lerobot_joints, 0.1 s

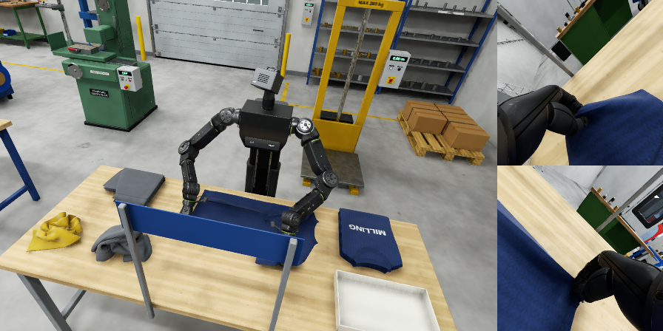R joints 19 45 -37 95 24 -51 37, 539 -284 32, 6 0 -100, 100 1 6, 0, tips 13 38 102, 15 50 105, 3 48 105, -11 44 102, -23 45 92. L joints 51 35 -67 75 30 -51 49, 642 205 68, 5 1 -100, -100 -1 -5, 0, tips 14 -38 102, 18 -51 105, 3 -50 104, -10 -47 102, -23 -49 92. Torso joints 817. Base. Camera 1448 153 1155, -80 -13 -58, -21 97 7
{"right_j1.pos": 19.0, "right_j2.pos": 45.3, "right_j3.pos": -36.8, "right_j4.pos": 94.6, "right_j5.pos": 24.0, "right_j6.pos": -50.6, "right_j7.pos": 37.4, "right_grip.pos": 0, "right_thumb_x.pos": 13.2, "right_thumb_y.pos": 38.2, "right_thumb_z.pos": 101.8, "right_index_x.pos": 15.1, "right_index_y.pos": 50.0, "right_index_z.pos": 105.2, "right_middle_x.pos": 3.4, "right_middle_y.pos": 48.3, "right_middle_z.pos": 104.6, "right_ring_x.pos": -10.6, "right_ring_y.pos": 43.9, "right_ring_z.pos": 102.5, "right_little_x.pos": -23.4, "right_little_y.pos": 45.3, "right_little_z.pos": 92.0, "left_j1.pos": 51.2, "left_j2.pos": 34.6, "left_j3.pos": -66.5, "left_j4.pos": 74.7, "left_j5.pos": 30.4, "left_j6.pos": -51.1, "left_j7.pos": 48.8, "left_grip.pos": 0, "left_thumb_x.pos": 14.3, "left_thumb_y.pos": -38.4, "left_thumb_z.pos": 101.8, "left_index_x.pos": 18.2, "left_index_y.pos": -50.9, "left_index_z.pos": 104.9, "left_middle_x.pos": 3.3, "left_middle_y.pos": -50.0, "left_middle_z.pos": 104.1, "left_ring_x.pos": -10.1, "left_ring_y.pos": -46.7, "left_ring_z.pos": 102.5, "left_little_x.pos": -23.2, "left_little_y.pos": -48.5, "left_little_z.pos": 91.9, "t1.pos": 817.2, "forward.pos": 0.0, "left.pos": 0.0, "turn_left.pos": 0.0}

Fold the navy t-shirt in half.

{"right_j1.pos": 15.3, "right_j2.pos": 47.2, "right_j3.pos": -34.8, "right_j4.pos": 99.7, "right_j5.pos": 20.1, "right_j6.pos": -49.6, "right_j7.pos": 40.9, "right_grip.pos": 0, "right_thumb_x.pos": 16.4, "right_thumb_y.pos": 61.9, "right_thumb_z.pos": 87.7, "right_index_x.pos": 16.4, "right_index_y.pos": 32.9, "right_index_z.pos": 97.6, "right_middle_x.pos": 4.0, "right_middle_y.pos": 40.7, "right_middle_z.pos": 101.5, "right_ring_x.pos": -10.6, "right_ring_y.pos": 44.7, "right_ring_z.pos": 102.5, "right_little_x.pos": -23.3, "right_little_y.pos": 45.3, "right_little_z.pos": 92.0, "left_j1.pos": 49.2, "left_j2.pos": 41.1, "left_j3.pos": -64.8, "left_j4.pos": 89.1, "left_j5.pos": 26.3, "left_j6.pos": -56.2, "left_j7.pos": 54.5, "left_grip.pos": 0, "left_thumb_x.pos": 14.8, "left_thumb_y.pos": -46.6, "left_thumb_z.pos": 98.4, "left_index_x.pos": 17.5, "left_index_y.pos": -41.8, "left_index_z.pos": 101.8, "left_middle_x.pos": 3.4, "left_middle_y.pos": -47.8, "left_middle_z.pos": 103.2, "left_ring_x.pos": -10.1, "left_ring_y.pos": -46.8, "left_ring_z.pos": 102.4, "left_little_x.pos": -23.2, "left_little_y.pos": -48.5, "left_little_z.pos": 91.9, "t1.pos": 817.3, "forward.pos": 0.0, "left.pos": 0.0, "turn_left.pos": 0.0}
